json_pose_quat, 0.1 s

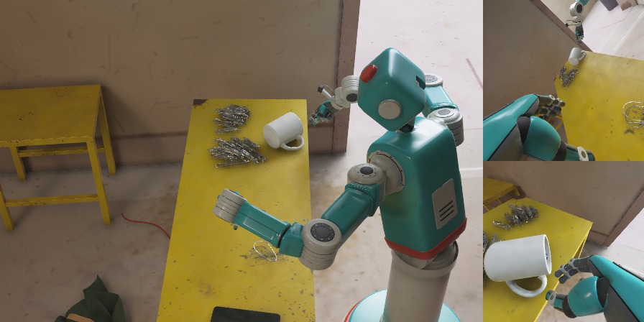R 494 -112 593, 13 72 -68, 70 -56 -45, 16, tips 10 18 82, 16 44 82, 4 44 83, -7 26 43, -15 26 39. L 299 370 689, 14 -12 -98, -76 63 -18, 60, tips 10 4 82, 14 -66 83, 3 -66 82, -8 -66 80, -18 -65 69. Camera -598 1127 1857, 57 -50 -65, -67 -74 -2
{"right": {"position": [0.494, -0.112, 0.593], "rotation": [0.343, -0.857, -0.323, -0.208], "gripper": 0.016, "thumb": [0.010, 0.018, 0.082], "index": [0.016, 0.044, 0.082], "middle": [0.004, 0.044, 0.083], "ring": [-0.007, 0.026, 0.043], "little": [-0.015, 0.026, 0.039]}, "left": {"position": [0.299, 0.370, 0.689], "rotation": [0.036, -0.423, 0.902, -0.083], "gripper": 0.060, "thumb": [0.010, 0.004, 0.082], "index": [0.014, -0.066, 0.083], "middle": [0.003, -0.066, 0.082], "ring": [-0.008, -0.066, 0.080], "little": [-0.018, -0.065, 0.069]}}

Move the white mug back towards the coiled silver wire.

{"right": {"position": [0.498, -0.121, 0.594], "rotation": [0.410, -0.838, -0.281, -0.225], "middle": [0.004, 0.045, 0.082], "little": [-0.014, 0.026, 0.039]}, "left": {"gripper": 0.061, "thumb": [0.010, 0.005, 0.082], "little": [-0.018, -0.066, 0.069]}}
